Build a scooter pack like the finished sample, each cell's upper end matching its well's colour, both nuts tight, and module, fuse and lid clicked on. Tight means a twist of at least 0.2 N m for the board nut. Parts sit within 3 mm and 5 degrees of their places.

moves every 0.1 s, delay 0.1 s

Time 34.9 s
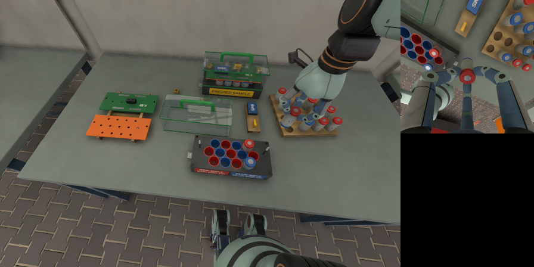C560 R566591320501600501600499495026t500479646i519510646m482510646e555506237

R456508465499503501500
R462517470500503501500i481490490m518489490
R478531482
R492540494
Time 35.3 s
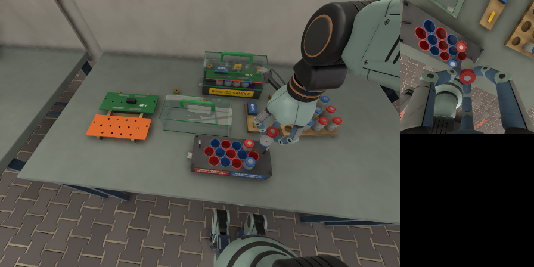C560 R548595305501600501600499490026t500479646i519511646m482510646e557505223

R499536500
R500526501
R500513500
hold
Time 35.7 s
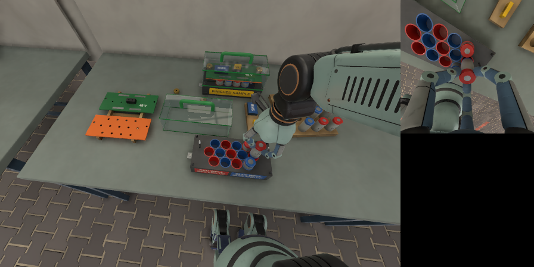C560 R546610304501600500599500490026t500479646i518511646m482510646e557505228

hold
hold
R500501500
R500503500
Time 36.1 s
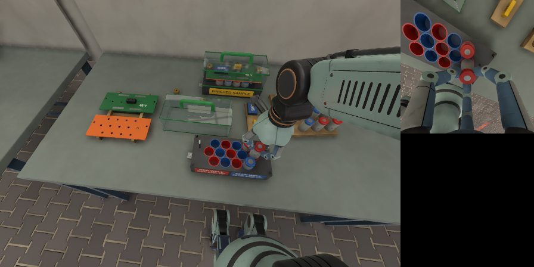C560 R546611304500600501599500490026t500479646i518511646m482510646e557505229

R500505500
R500505500i482489490m519491490
R501505499
R501505499
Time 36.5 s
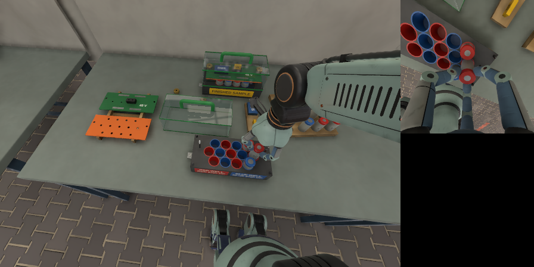C560 R546613304500600500599500490026t500479646i518511646m482510646e557505230

R500505500
R500505500
R500505500
R500506500
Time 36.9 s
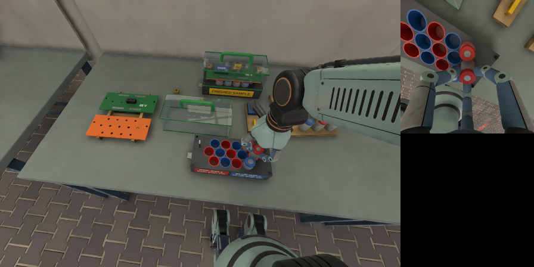C560 R546616303500600500599500490026t500479646i519511646m482510646e557505231

R500506500
R500505500
R500505500
R500505500
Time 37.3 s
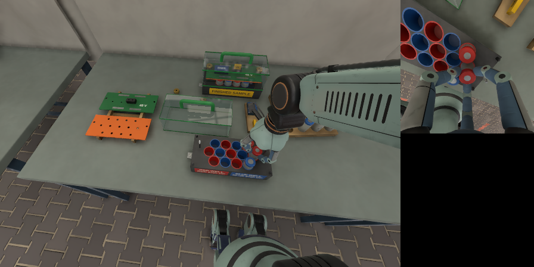C560 R546618303500600500599500490026t500479646i519511646m482510646e556505233

R500505500
R500505500
R500505500t500515493m518490491
R500505500
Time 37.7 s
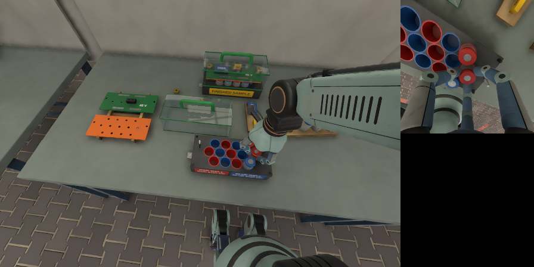C560 R546621303500600500599500490026t500479646i519511646m482510646e556505234

R500504500
hold
hold
Rt500514493i482490491m517490491
Rt500507497i491495496m508495496
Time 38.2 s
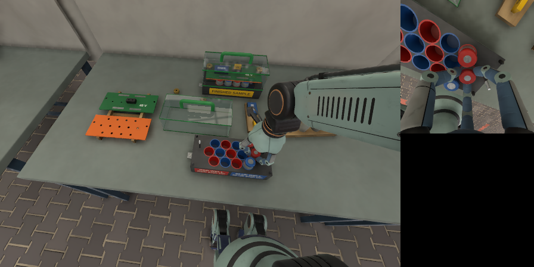C560 R546622304500600500599500490026t500479646i519511646m482510646e556506236

Rt500499500i501500500m500501500
R500499500t500498500i502501500m498501500
R500497500t500496500i503502500m497502500
R501489501t500492500i506504500m493504500
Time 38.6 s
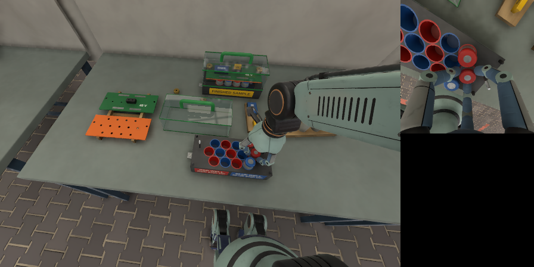C560 R546622303500600500599500490031t500477646i521512647m480511647e556506236

R503480505
R509473515i504502500
R515471527499499500500
R523479540499497500500
